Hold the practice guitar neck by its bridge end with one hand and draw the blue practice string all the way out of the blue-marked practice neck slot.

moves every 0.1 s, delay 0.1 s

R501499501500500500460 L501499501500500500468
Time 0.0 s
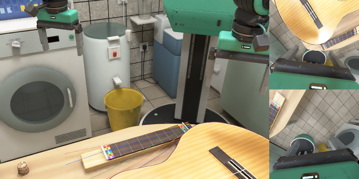C532 R446584440500600500405500530110e419542528 L562580381500600501404500529110e648538415

R505499494499502501460 L499500505499502501500
R510500483499505501460 L495501511499505501500
R517501470498509502460 L490503518498510502500
R522502459497513503460 L485507524497513503500
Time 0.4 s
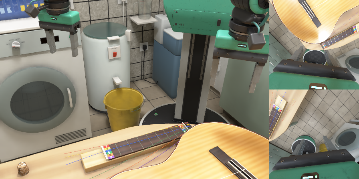C532 R448585435499600499406500534056e419542525 L560581384499600500406500534078e648539415

R525504453496515504481 L484511527496515504500
R527505452496515503500 L485514527496515504500
R526508453496515503500 L487518525497516503500
R525510453496516504500 L487522523497516503500
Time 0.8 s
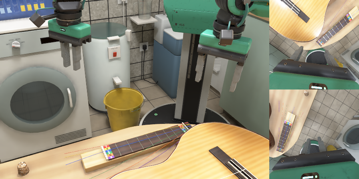C532 R458587416494600496415498553026e426541507 L553586394494600495415498553078e648542415

R525513453495516504500 L488526520497516504500e498515499
R525516454495515504500 L491528516497515504500e501515499
R523521457496515503500 L493529513496515504500e502516499
R522525458496515503500 L494531511496515504500
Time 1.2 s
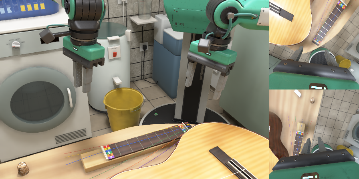C532 R468593396488599492430497571026e438542489 L549597402488599492430497571078e648547414

R520533462495515504500 L495533509496515503500
R517536466495515504500 L495531506496515503500
R513541476496515503500 L497532506497515503500
R508541484496514503500 L498529504497514504500
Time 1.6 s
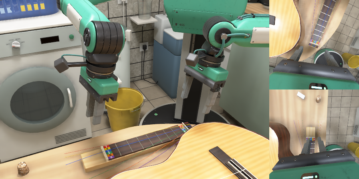C532 R476608381481598491447498585026e451548474 L546611405482598490447499585078e649555414

R504536491496511503500 L499523503497511503500
R502528496497508502500 L500517502498508502500
R500517500498505501500 L500510502499505501500
hold
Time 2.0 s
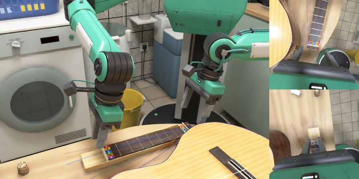C532 R477622377477597490460500592026e458555469 L546621405477597490460500592078e651561415

hold
hold
hold
L500499500
hold
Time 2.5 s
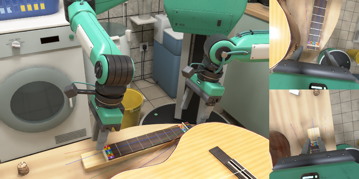C532 R477623377476597490461500592026e458556469 L546621405476597490461500592078e651562415

R501498502
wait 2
R500499501
hold
R500501501 L500501501
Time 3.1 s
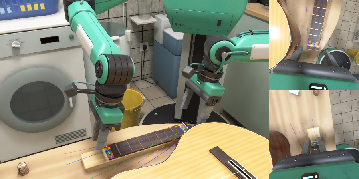C532 R477622377476597490461500592026e458556469 L546621405476597490461500592078e651562415

R498509502 L500510499e498503500
R496517502 L500519498
R495520501 L499525498
R498516500 L500526500
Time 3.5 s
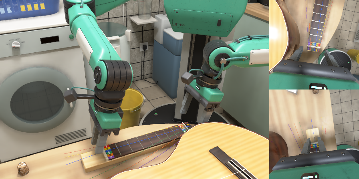C532 R476627378476597490461500592026e457558470 L545627404476597490461500592078e651563416

R500511501 L500520501
R501505502 L501512501
R500501501
R500500501
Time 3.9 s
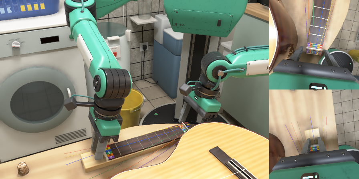C532 R476632378476597490461500592026e458561469 L545634404476597490461500592078e650568416

L500499500
L500499500499500500460
L500499501499500500460
L500499501500500500460
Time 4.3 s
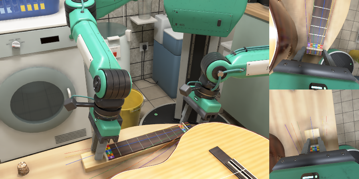C532 R476632377476597490461500592026e458561469 L545634404476597489461500592055e650568416

L500499501500500500490
L501499501500500500490
L501499501500500500490
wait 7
L501498501
hold
hold
R501498501500499500474
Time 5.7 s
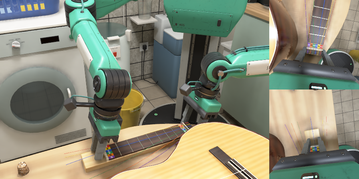C532 R476632377476597490461500592026e458561469 L546634404476597490461500592056e650568416

hold
R500499501500500500500
hold
hold
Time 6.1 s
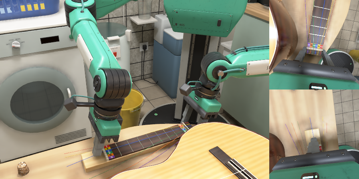C532 R476632377476597490460500592000e458561469 L546634404476597490461500592056e650568416

R500496501
R500492502
R501488501500499500500
R502486499
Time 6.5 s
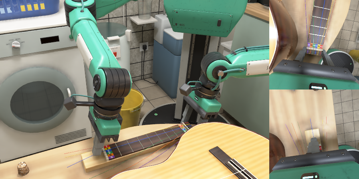C532 R476631378476597490460500592000e458560470 L546634404476597490461500592056e650568416

R504488495500497500500
R506491492500496500500
R505494493500496500500
hold
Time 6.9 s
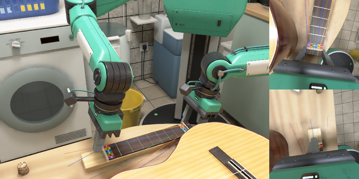C532 R477626375477597489457500590000e459558468 L546634404476597490461500592056e650568416

R501498500
hold
hold
R501499500
R505499492499496501500
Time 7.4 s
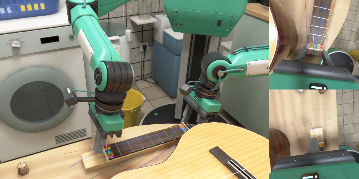C532 R478626374477597489455500590000e460558468 L546634404476597490461500592056e650568416

R510500484499492501500
R512505480500491501500
R512510481500491500500
R508516488500494500500
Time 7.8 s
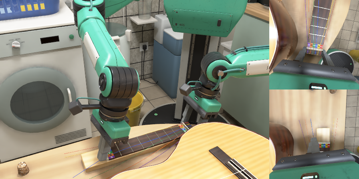C532 R481627367478596486447500584000e466559464 L546634404476597490461500592056e650568416

R504518495499497500500
R501515500
R501510501
hold
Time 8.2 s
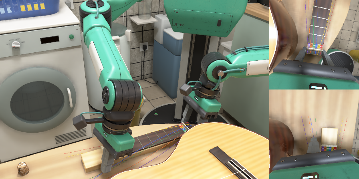C532 R483634365478596485443500582000e471563462 L546634404476597490461500592056e650568416

hold
hold
hold
R500499501500500500514 L500499502500500500524
hold
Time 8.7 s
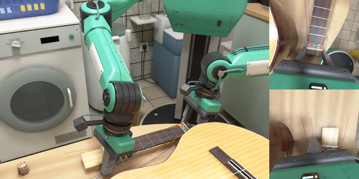C532 R483635365478596485443500582000e471563462 L546634404476597490461500592056e650568416

hold
hold
R500497502 L501497500
R500489502 L501489500
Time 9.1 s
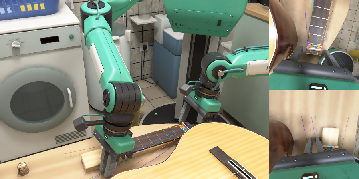C532 R483635365478596485443500582014e472564462 L546634404476597490461500592080e650568416

R500478502 L500479501
R500465501 L500466502e500481497
R501456501500500500540 L500456501
R500451502500500500540 L501451500
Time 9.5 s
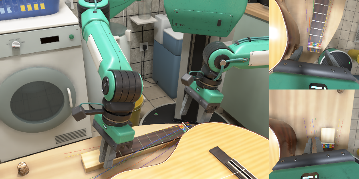C532 R483625365478596485443500582017e470559462 L546624404476597490461500592080e651564416

R500452502500500500532 L501453501
R500461502 L500462501
R501472501 L500472501
R501485501 L500485500
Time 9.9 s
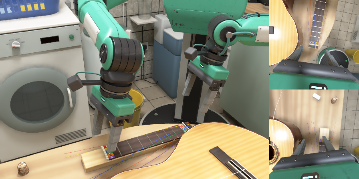C532 R483607365478596485443500582060e468550463 L546607404476597490461500592080e652555415

L500494501
hold
hold
hold
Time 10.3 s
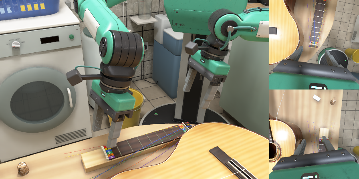C532 R483605365478596485443500582060e468548463 L546604404476597490461500592080e652554415

hold
hold
hold
hold
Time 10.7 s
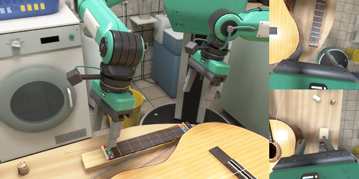C532 R483605365478596485443500582060e468548463 L546604404476597490461500592080e652554415

hold
hold
hold
hold
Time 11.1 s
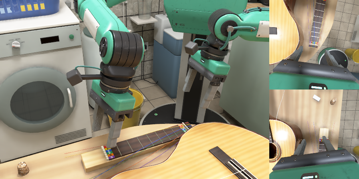C532 R483605365478596485443500582060e468548463 L546604404476597490461500592080e652554415

done
